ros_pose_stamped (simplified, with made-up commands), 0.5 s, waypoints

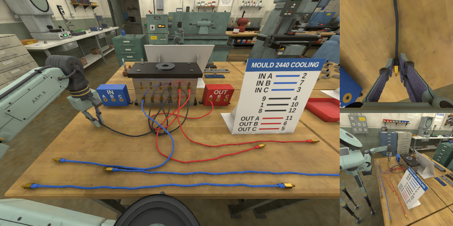R 681 211 30, 0 0 -100, -76 66 0, 14. Base. Head -14 41. Camera 238 -21 404, 73 -19 -66, -25 -97 0
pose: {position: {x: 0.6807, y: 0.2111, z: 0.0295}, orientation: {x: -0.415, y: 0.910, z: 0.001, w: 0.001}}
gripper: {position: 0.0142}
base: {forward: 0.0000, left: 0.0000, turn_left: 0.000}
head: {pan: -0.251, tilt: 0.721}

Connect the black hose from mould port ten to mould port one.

pose: {position: {x: 0.6847, y: 0.1705, z: 0.0972}, orientation: {x: -0.312, y: 0.950, z: 0.000, w: 0.002}}
gripper: {position: 0.0000}
base: {forward: -0.0001, left: 0.0000, turn_left: 0.000}
head: {pan: -0.252, tilt: 0.718}
